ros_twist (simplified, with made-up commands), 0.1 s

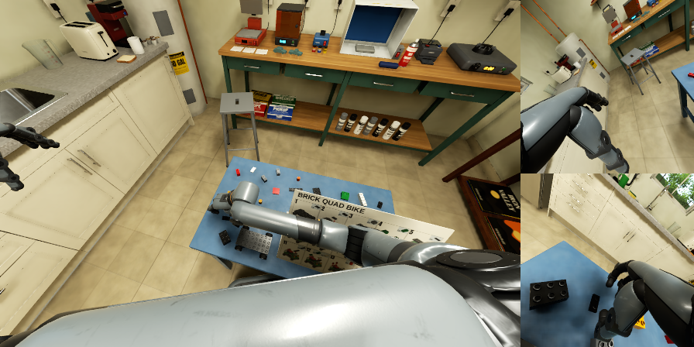R 424 101 30, 0 0 -100, 42 91 0, 26, tips 17 17 108, 27 75 109, 6 44 75, -13 40 67. L 434 471 413, 1 0 -100, -100 0 -1, 96, tips 17 13 122, 29 -106 123, 6 -107 125, -18 -107 121. Base. Head -7 55. Camera 122 -9 719, 57 -7 -82, -13 -99 0

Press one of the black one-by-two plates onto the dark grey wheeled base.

right_twist: {linear: {x: 0.000, y: 0.000, z: 0.000}, angular: {x: 0.00, y: 0.00, z: 0.00}}
right_gripper: {position: 0.026}
right_thumb: {thumb_x: 0.000, thumb_y: 0.000, thumb_z: 0.000}
right_index: {index_x: 0.000, index_y: 0.000, index_z: 0.000}
right_middle: {middle_x: 0.000, middle_y: 0.000, middle_z: 0.000}
right_ring: {ring_x: 0.000, ring_y: 0.000, ring_z: 0.000}
left_twist: {linear: {x: 0.000, y: 0.000, z: 0.000}, angular: {x: 0.00, y: 0.00, z: 0.00}}
left_gripper: {position: 0.096}
left_thumb: {thumb_x: 0.000, thumb_y: 0.000, thumb_z: 0.000}
left_index: {index_x: 0.000, index_y: 0.000, index_z: 0.000}
left_middle: {middle_x: 0.000, middle_y: 0.000, middle_z: 0.000}
left_ring: {ring_x: 0.000, ring_y: 0.000, ring_z: 0.000}
cmd_vel: {linear: {x: 0.000, y: 0.000}, angular: {z: 0.00}}
head: {pan: 0.00, tilt: 0.00}
